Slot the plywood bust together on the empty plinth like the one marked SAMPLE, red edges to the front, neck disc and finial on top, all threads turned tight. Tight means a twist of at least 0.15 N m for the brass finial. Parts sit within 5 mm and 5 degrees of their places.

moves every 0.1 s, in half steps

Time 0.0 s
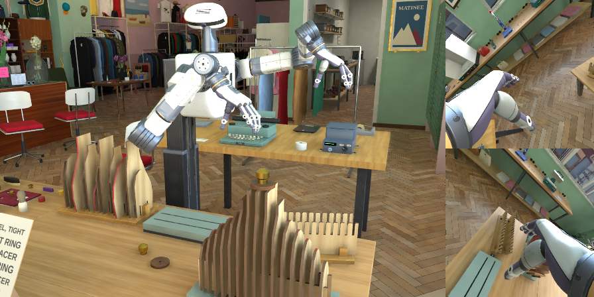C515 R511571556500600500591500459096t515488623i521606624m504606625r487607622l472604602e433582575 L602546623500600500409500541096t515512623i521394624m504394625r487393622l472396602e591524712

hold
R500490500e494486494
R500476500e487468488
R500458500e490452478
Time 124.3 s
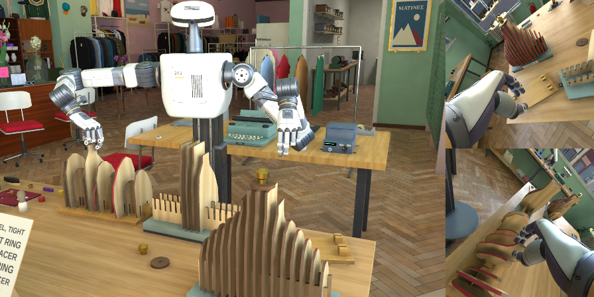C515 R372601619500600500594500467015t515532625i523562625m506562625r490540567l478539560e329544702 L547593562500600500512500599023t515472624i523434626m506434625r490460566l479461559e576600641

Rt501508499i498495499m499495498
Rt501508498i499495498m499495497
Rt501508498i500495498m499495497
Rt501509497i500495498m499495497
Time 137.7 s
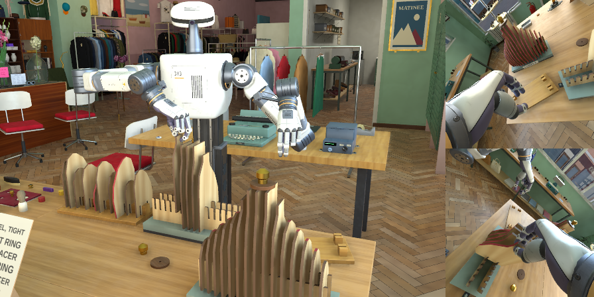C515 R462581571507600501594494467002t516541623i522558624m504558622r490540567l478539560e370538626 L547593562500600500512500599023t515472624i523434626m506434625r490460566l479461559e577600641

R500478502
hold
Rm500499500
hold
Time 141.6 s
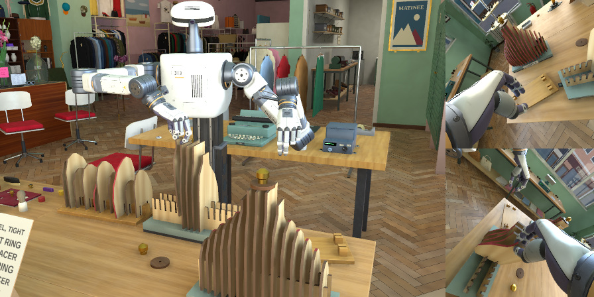C515 R462585571510599496591489459002t516541623i522558624m503559621r490540567l478539560e368540627 L547592563500600500512500599023t515472624i523434626m506434625r490460566l479461559e576600641

hold
hold
R494536502
R494522502
R496506500m500500501
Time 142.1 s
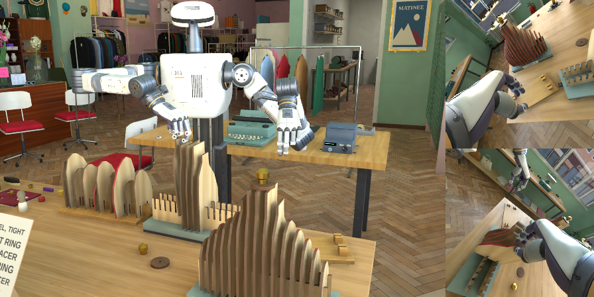C515 R461585571509600497591490459002t516541623i522558624m503559622r490540567l478539560e367539627 L547593563500600500512500599023t515472624i523434626m506434625r490460566l479461559e576600641

R498490500
R500478500
R500470500
R500476502
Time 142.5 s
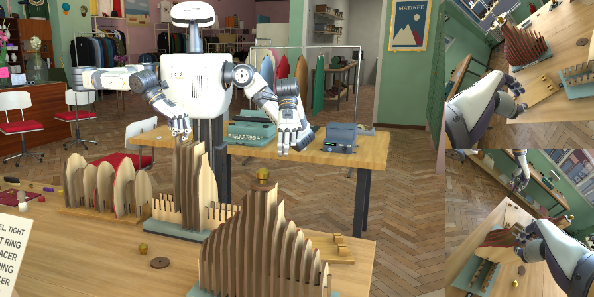C515 R461582571507600501591494459003t515541623i522558624m503560623r490540567l478539560e369537627 L547593562500600500512500599023t515472624i523434626m506434625r490460566l479461559e577600641

hold
hold
hold
hold
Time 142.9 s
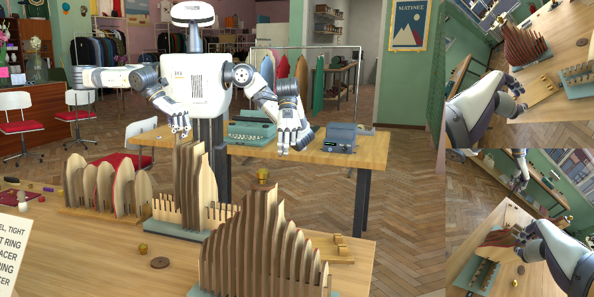C515 R461580571506600501591495459003t515541623i522558624m503560623r490540567l478539560e369536627 L547593562500600500512500599023t515472624i523434626m506434625r490460566l479461559e576600641

hold
R506506500500506500500e504490498
R510512496500510500500
R512514496500510500500
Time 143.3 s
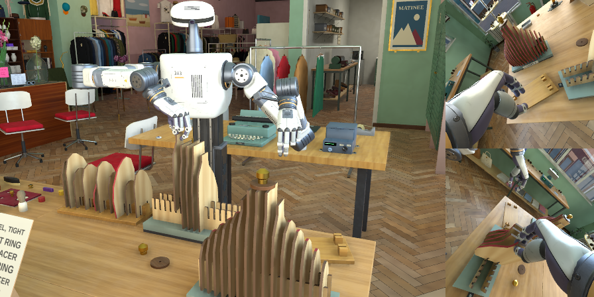C515 R462582571506600501590495456003t515541623i522558624m503560623r490540567l478539560e369535626 L547593562500600500512500599023t515472624i523434626m506434625r490460566l479461559e576599641

R512516496500510500500
R508520498
R502522500
R498522500
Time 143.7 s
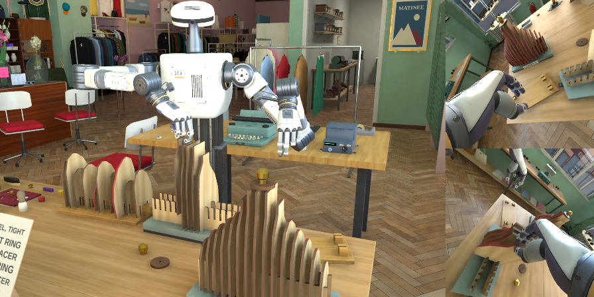C515 R464585570507600500588494452002t515541623i522558624m503560622r490540567l478539560e370536626 L547593562500600500512500599023t515472624i523434626m506434625r490460566l479461559e576599641

R498522502
R498522500
R498522500
hold
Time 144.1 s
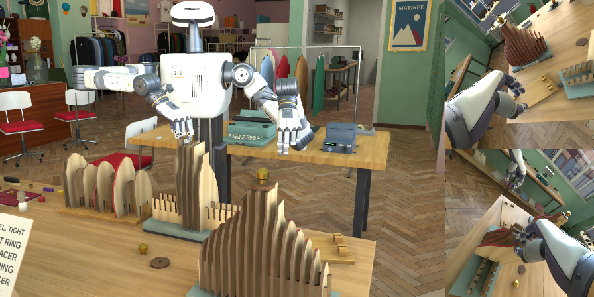C515 R464585570508600498588492452002t515541623i522558624m503560622r490540567l478539560e370536626 L547593563500600500512500599023t515472624i523434626m506434625r490460566l479461559e576600641

Rm500500501
hold
R498520500
R498518500
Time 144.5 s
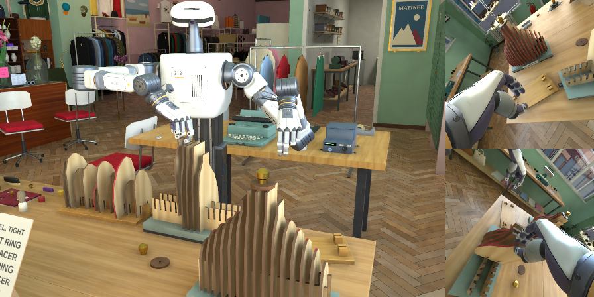C515 R464585570508600498588492452002t515541623i522558624m503560622r490540567l478539560e370536626 L547593563500600500512500599023t515472624i523434626m506434625r490460566l479461559e576600641

R498516500
hold
hold
R498522500
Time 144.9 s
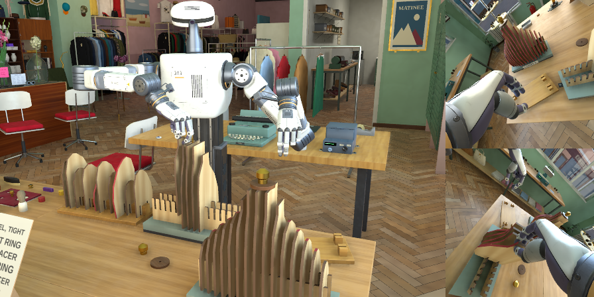C515 R464585570508600499588493452002t515541623i522558624m503560622r490540567l478539560e370536626 L547593563500600500512500599023t515472624i523434626m506434625r490460566l479461559e576600641

R496528502
R494532502
R494536502
R494536502506498504500
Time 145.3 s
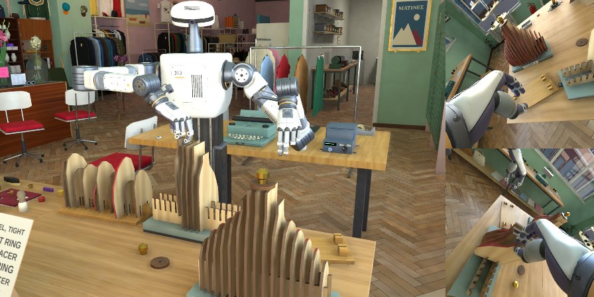C515 R463585570509600497587491452002t515542623i522558624m503560622r490540567l478539560e369537626 L547593563500600500512500599023t515472624i523434626m506434625r490460566l479461559e576599641

R494536502
hold
hold
R496532502
R496528502
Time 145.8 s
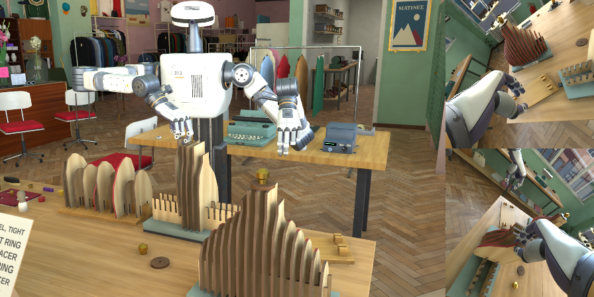C515 R463585571509600497588490453003t515542623i522558624m503560622r490540567l478539560e369538627 L547593563500600500512500599023t515472624i523434626m506434625r490460566l479461559e576600641

hold
hold
hold
R496516500
R496506502
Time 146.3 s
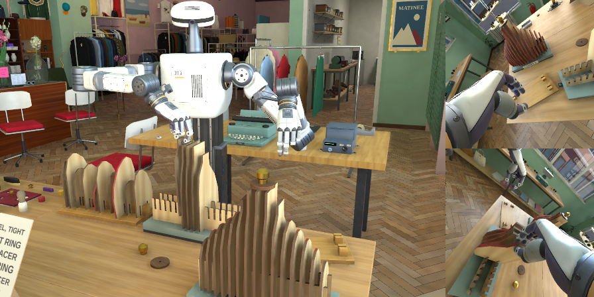C515 R463585571509600498588492453003t515542623i522558624m503561622r490540567l478539560e369537627 L547593563500600500512500599023t515472624i523434626m506434625r490460566l479461559e576600641

R496498502
R496490502504500502500e498484502
R494488502500500498500
R490488504498500494500
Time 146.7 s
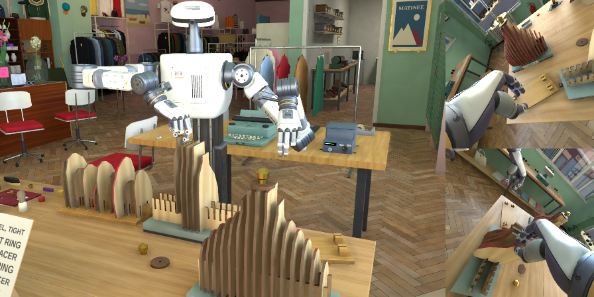C515 R462583571509600499588492453003t515542623i522558624m503561623r490540567l478539560e368535627 L547593562500600500512500599023t515472624i523434626m506434625r490460566l479461559e576600641

R488492506496500492500
R488494504496500492500
R490496504498500494500
R492496504498500494500
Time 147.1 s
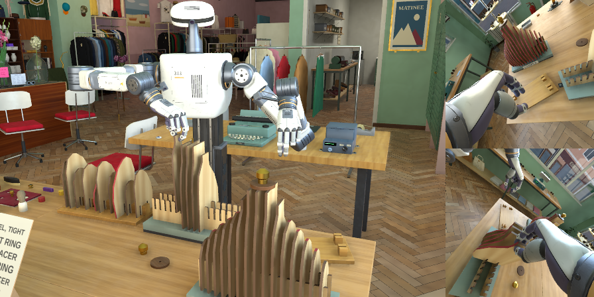C515 R460582572513599497587487453003t515542623i522558624m503561623r490540567l478539560e364537630 L547593562500600500512500599023t515472624i523434626m506434625r490460566l479461559e576600641

hold
hold
hold
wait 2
R500500502498500496500
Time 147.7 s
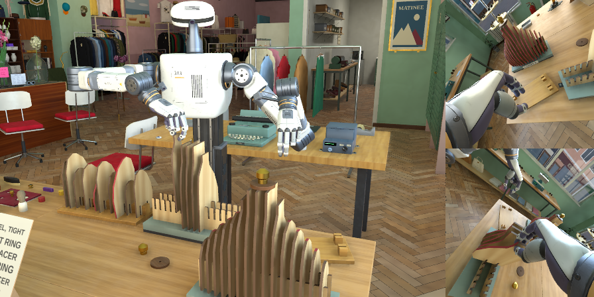C515 R460582572515599496587485453003t515542623i522558624m503561623r490540567l478539560e363537630 L547593562500600500512500599023t515472624i523434626m506434625r490460566l479461559e576600641

R498502502498502494500
R498504502496504494500
R498504500496506494500
R498504500496504494500
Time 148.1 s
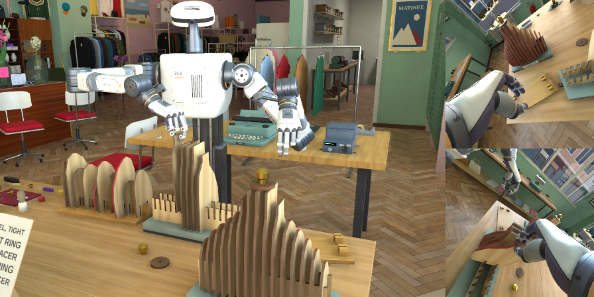C515 R459583572518598493585481451003t515542623i522558624m503561623r490540567l478539560e361539632 L547593562500600500512500599023t515472624i523434626m506434625r490460566l479461559e576600641

R500502502498504492500
R500502502498504494500
R498502500496504494500
R498502500
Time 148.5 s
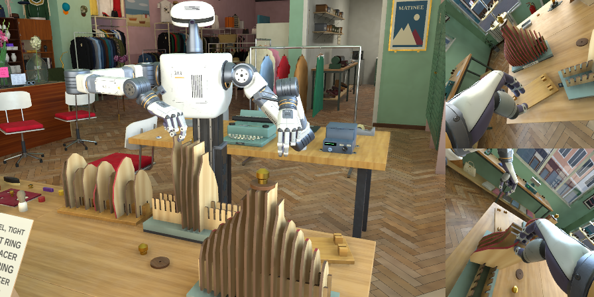C515 R459583572522597491583476450003t515542623i522558624m503561623r490540567l478539560e360540633 L547593562500600500512500599023t515472624i523434626m506434625r490460566l479461559e576600641

hold
hold
hold
hold
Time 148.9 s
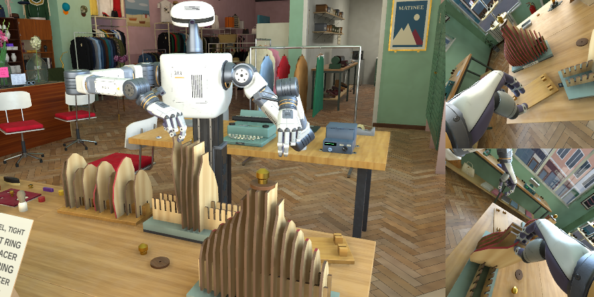C515 R459583572523597490583475450003t515542623i522558624m503561623r490540567l478539560e359541634 L547593562500600500512500599023t515472624i523434626m506434625r490460566l479461559e576600641

R500502500
R502506500
R502510500500502500500
R502512500
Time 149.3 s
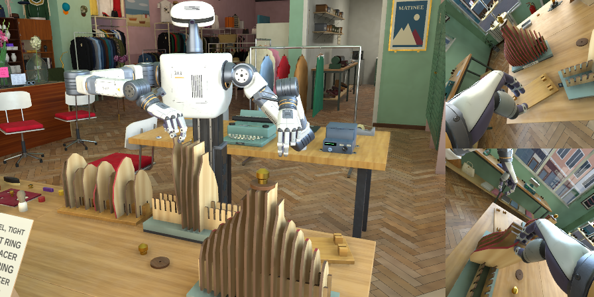C515 R460584572523597490583475449003t515542623i522558624m503561623r490540567l478539560e360541633 L547593562500600500512500599023t515472624i523434626m506434625r490460566l479461559e576600641

R502512500500502500500
R502512500
R502512500
R500512500
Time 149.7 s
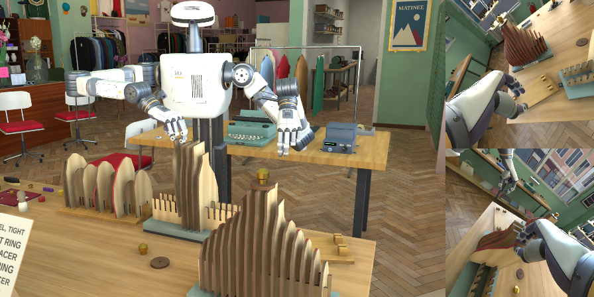C515 R460587572523597490582475449003t515542623i522558624m503561623r490540567l478539560e360542633 L547593562500600500512500599023t515472624i523434626m506434625r490460566l479461559e576600641

R500508500
hold
R500500500
hold
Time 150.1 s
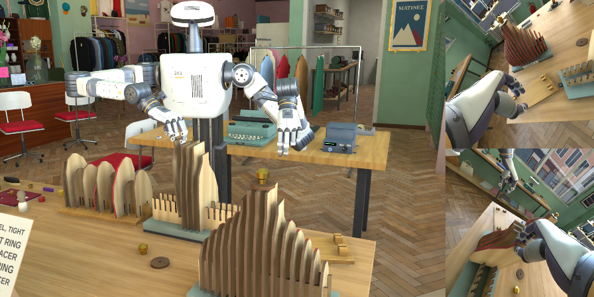C515 R460587572523597489582475449003t515542623i522558624m503562623r490540567l478539560e360543633 L547593562500600500512500599023t515472624i523434626m506434625r490460566l479461559e576600641

R500500500
hold
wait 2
R498496500
R498492500
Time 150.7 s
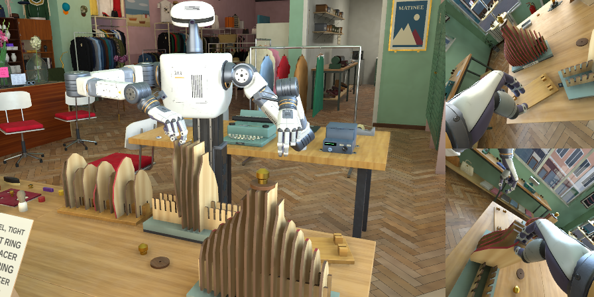C515 R460587572523597490582475449003t515542623i522558624m503562623r490540567l478539560e360542633 L547593562500600500512500599023t515472624i523434626m506434625r490460566l479461559e576600641

R496490502
R494492502
hold
hold
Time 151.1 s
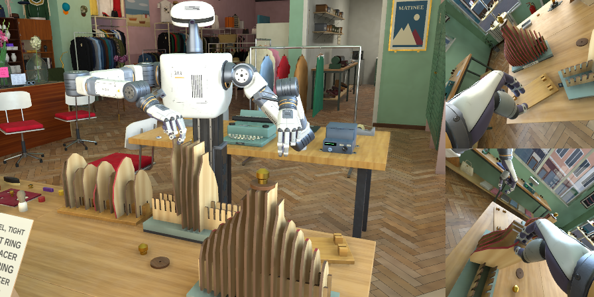C515 R459586573523597490582475449003t515542623i522558624m503562623r490540567l478539560e359542634 L547593562500600500512500599023t515472624i523434626m506434625r490460566l479461559e576600641

hold
hold
R500504500
R500508502
R500512502
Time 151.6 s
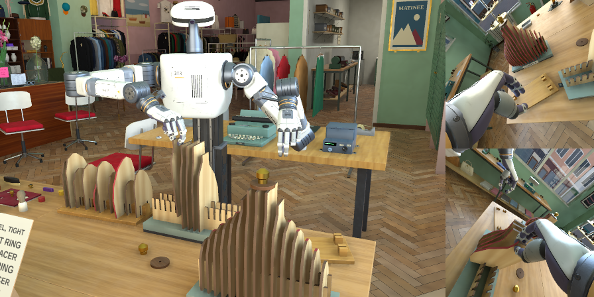C515 R459587573523597490582475449003t515542623i522558624m503562623r490540567l478539560e359542634 L547593562500600500512500599023t515472624i523434626m506434625r490460566l479461559e576600641

R500510500
R500508500
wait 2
R500498500
hold
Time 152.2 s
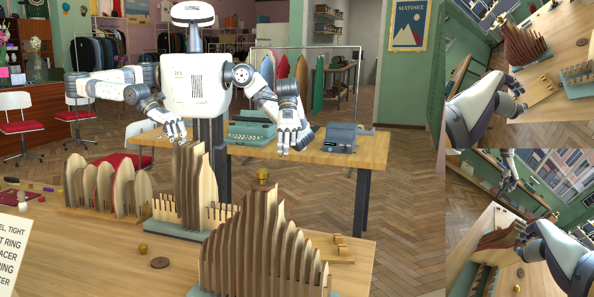C515 R459588573523597490582475449003t515542623i522558624m503562623r490540567l478539560e359543634 L547593562500600500512500599023t515472624i523434626m506434625r490460566l479461559e576600641

R500500500498500496500
R502502498496500492500
R502504498494502486500
R504506498489502482500
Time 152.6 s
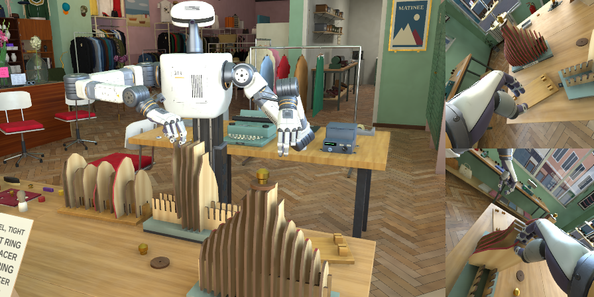C515 R460588572527595487581470449003t515542623i522558624m503562624r490540567l478539560e358546635 L547593562500600500512500599023t515472624i523434626m506434625r490460566l479461559e576600641

R506506498487500480500
R508508498487500478500
R506508496487500480500
R504510498490500484500
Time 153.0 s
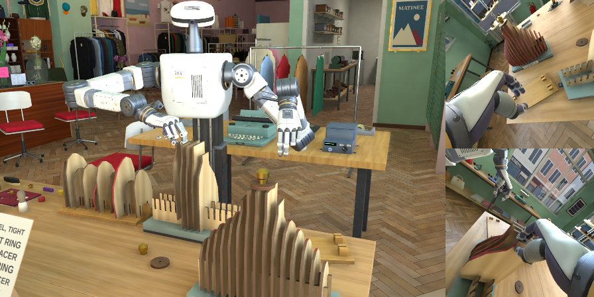C515 R461590571540589479575455452003t515542623i522559624m503562624r490540567l478539560e356553638 L547593562500600500512500599023t515472624i523434626m506434625r490460566l479461559e576600641

R502510498494500490500
R502512500
R500512500498500498500
R502512500m500498499
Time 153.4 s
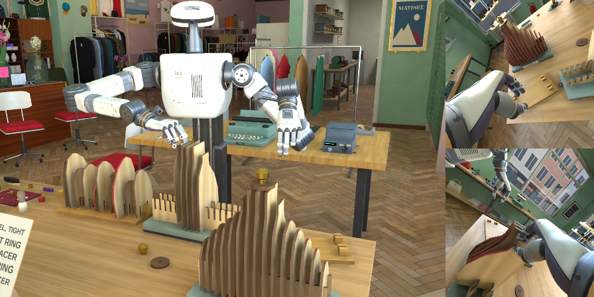C515 R462592571544587477573450453003t515543623i522559625m503563624r490540567l478539560e355557640 L547593562500600500512500599023t515472624i523434626m506434625r490460566l479461559e576600641

R500512500i500495498m500498500e500500500
R500512500
R500512500m500498500
R500512500i499494498
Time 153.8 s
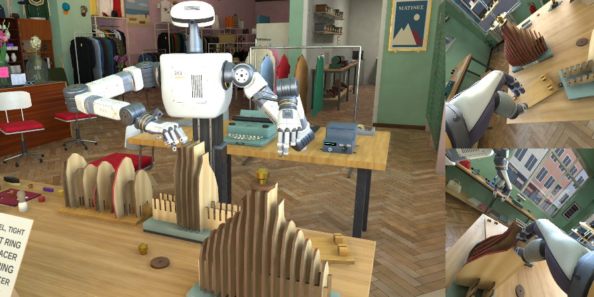C515 R462594571544587476573450454004t515543622i523560625m503563625r490540567l478539560e356557640 L547593562500600500512500599023t515472624i523434626m506434625r490460566l479461559e576600641

R500512500
R500508500
hold
hold
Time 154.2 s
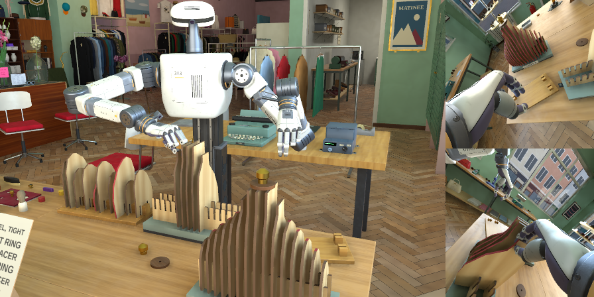C515 R462596571544587476573450454004t515543622i522560625m503563625r490540567l478539560e356558640 L547593562500600500512500599023t515472624i523434626m506434625r490460566l479461559e576600641

hold
Rt501504499i500496499m500499500
R498496502t500501500i500499500m500499500
R498488502t500501500i500499500m500499500
R498478502t500501500i500499500m500499500
R498464500
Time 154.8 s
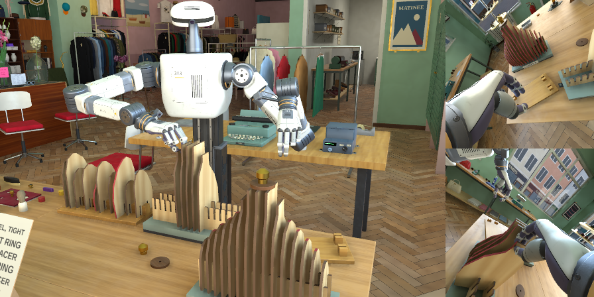C515 R462593571544587476573450454006t515542623i522561625m503564626r490540567l478539560e355557640 L547593562500600500512500599023t515472624i523434626m506434625r490460566l479461559e576600641

R498452500m500500499
R498442500
R500440502502500502500t500495500i500499500m502498500
R500444500504500504500t500492501i501499500m502496500
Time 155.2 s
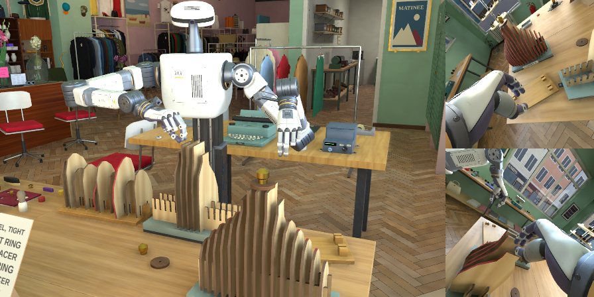C515 R461582571543587477573451453005t515541623i522559625m504563625r490540567l478539560e354552639 L547593562500600500512500599023t515472624i523434626m506434625r490460566l479461559e576600641

R502454500504502508500t500492501i501500500m502497500e506458488
R504468498506502514500m502498500e508454486
R506478498511500520500e519452477
R506478496515500526500t500499500m501500500e527446471
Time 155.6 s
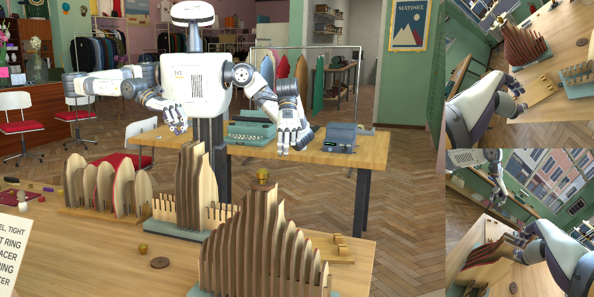C515 R462576571534592482578462450010t515535624i523560625m506560625r490540567l478539560e356543636 L547593562500600500512500599023t515472624i523434626m506434625r490460566l479461559e576599641

R508468494517500530500e535436469
R508456496519500531500e545428467
R510448496519500533500
R508446496515500532500
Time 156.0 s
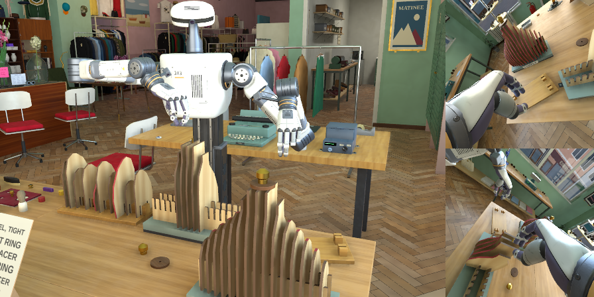C515 R462567571512599494584486447011t515534624i523560625m506560625r490540567l478539560e365530630 L547593562500600500512500599023t515472624i523434626m506434625r490460566l479461559e576600641

R508452498513500526500
R504466500511500518500
R502478500506500512500
hold
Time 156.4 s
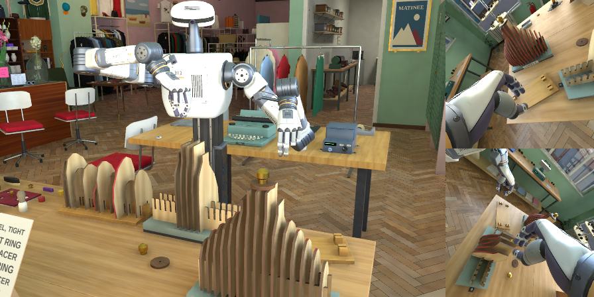C515 R463561571501600500584499446011t515534624i523560625m506560625r490540567l478539560e372521627 L547593562500600500512500599023t515472624i523434626m506434625r490460566l479461559e576599641

R500496500
hold
hold
R496502500500506500500t500496500i500504500m500503500
R492506504500514500500
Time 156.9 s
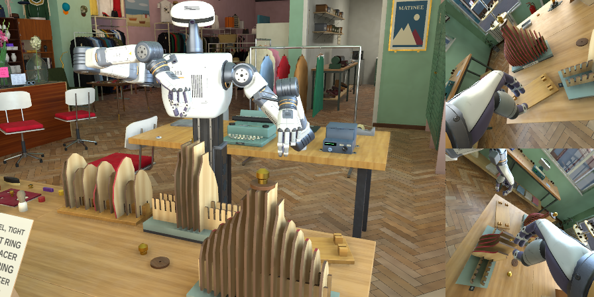C515 R462561571501600500583499444014t515532624i523561625m506562625r490540567l478539560e372521627 L547593562500600500512500599023t515472624i523434626m506434625r490460566l479461559e576600641

R484510508502528500500
R476514515500540500500e481472521
R469516519500550500500e479462527
R467520521500556500500
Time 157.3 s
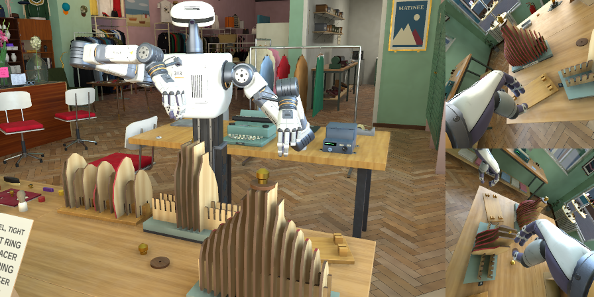C515 R457564574501600500563500423018t514530624i523563625m506563625r490540567l478539560e368516631 L547593562500600500512500599023t515472624i523434626m506434625r490460566l479461559e576600641

R465520521500560500500
R465522521500562502500
R465522521502562500500
R467522521502562500500e508478504
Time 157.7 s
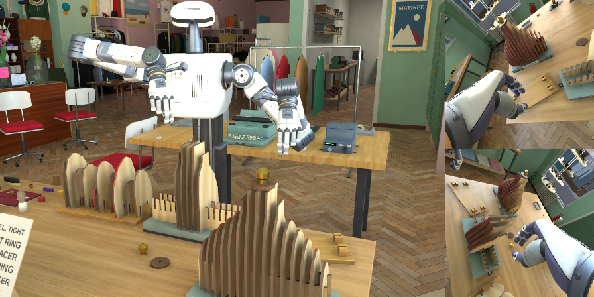C515 R450569578501600500526500403018t515530624i523563625m506563625r490540567l478539560e366511634 L547593562500600500512500599023t515472624i523434626m506434625r490460566l479461559e576600641

R467522519500562500500e514478500
R469522519500562502500e520480495
R469524519500562502500e522488491
R468522517502562500500e524492489
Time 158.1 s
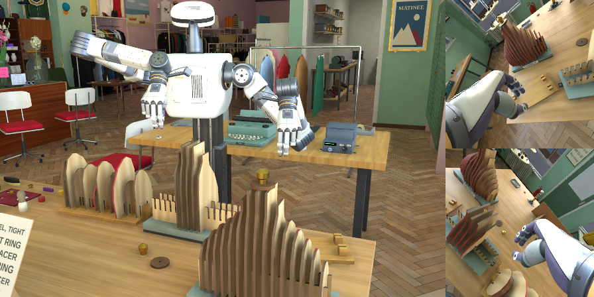C515 R443573582500600499482499402018t515530624i523563625m506563625r490540567l478539560e369507634 L547593562500600500512500599023t515472624i523434626m506434625r490460566l479461559e576600641

R469522519502562500500e524492487
R469522519502562500500
R467524519500562502500
R467524519500562502500
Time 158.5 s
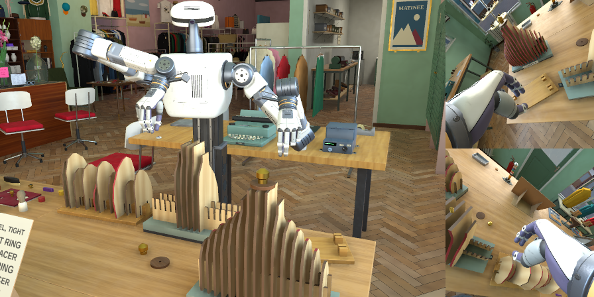C515 R436578586500600500443500418018t515530624i523564625m506563625r490540567l478539560e374507631 L547593562500600500512500599023t515472624i523434626m506434625r490460566l479461559e576600641

R467522519500562500500
R465524519502562500500e516508488
R459524523502562500500e510508492
R455524525502562502500e506506494
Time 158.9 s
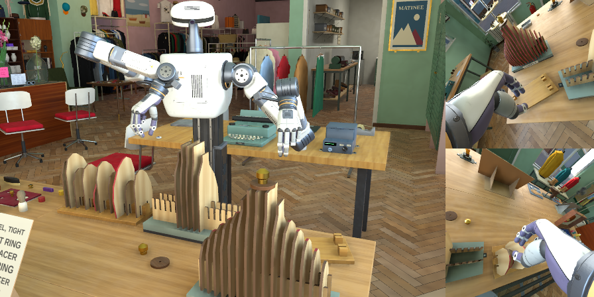C515 R429582590501600500413500450018t515530624i523564625m506563625r490540567l478539560e376508629 L547593562500600500512500599023t515472624i523434626m506434625r490460566l479461559e576600641

R451524529500562500500e504492502
R447526532500562500500e498490506
R443524534500562500500e494488510
R439526536502562500500e484488514
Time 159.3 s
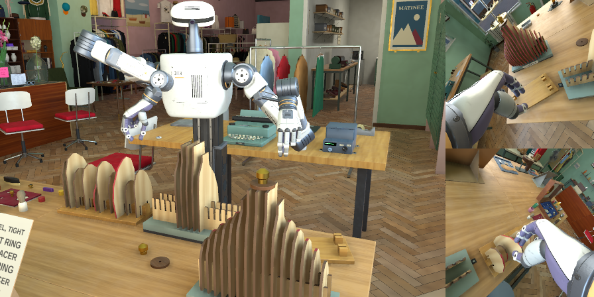C515 R418587597500600499400500491018t515530624i523564625m506563625r490540567l478539560e375507630 L547593562500600500512500599023t515472624i523434626m506434625r490460566l479461559e576600641

R439526536502560500500e476496515
R441528534502554500500e468510515
R455532529502542500500e486496510
R467536523502532500500e540440509
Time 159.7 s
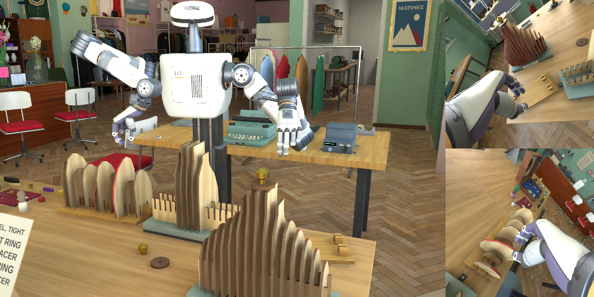C515 R407594603501600500403501526018t515530624i523564625m506563625r490540567l478539560e371507633 L547593562500600500512500599023t515472624i523434626m506434625r490460566l479461559e576600641

R478532513500520502500e564428502
R488522504498510502500e550452501
R498512502500504500500e520486497
Re506496500
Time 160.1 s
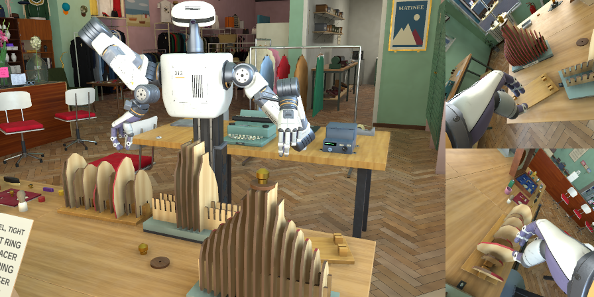C515 R405598604500600499406500533018t515530624i523564625m506563625r490540567l478539560e380497633 L547593562500600500512500599023t515472624i523434626m506434625r490460566l479461559e576599641

R496502500
hold
hold
hold
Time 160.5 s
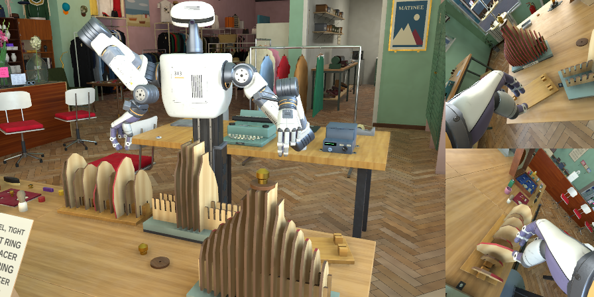C515 R405598604500600500406500533018t515530624i523564625m506563625r490540567l478539560e380497633 L547593562500600500512500599023t515472624i523434626m506434625r490460566l479461559e576600641

hold
R500520500e518498491
R498538500e536498483
R500548500e543498481
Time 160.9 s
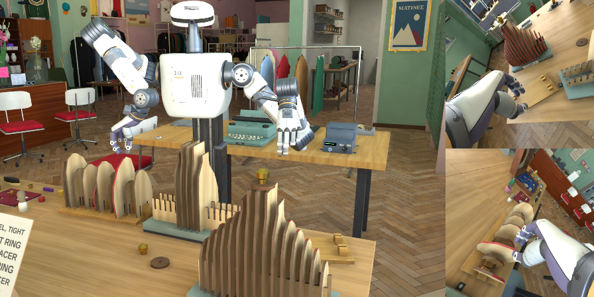C515 R404603605500600500406500533018t515530624i523564625m506563625r490540567l478539560e383497632 L547593562500600500512500599023t515472624i523434626m506434625r490460566l479461559e576599641

R502546500e547500481
R502542500502498500500e546502483
R500534500e538504485
R498520500500500500500e522504491
